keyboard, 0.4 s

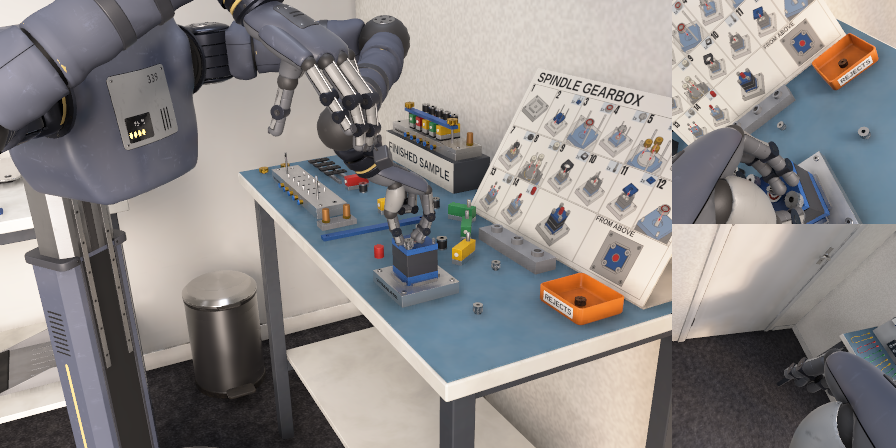R -25 192 729, 0 100 0, 87 0 -49, 96, tips 15 -12 123, 21 106 124, 4 106 125, -13 107 122, -28 104 102. L 95 463 1057, 0 100 -1, -92 0 -40, 17, tips 15 -31 125, 24 -63 126, 7 -63 126, -10 -40 66, -21 -39 60. Base. Camera 575, -2 38 92, 100 5 0

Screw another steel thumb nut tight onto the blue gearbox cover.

L> f3 s1 q35
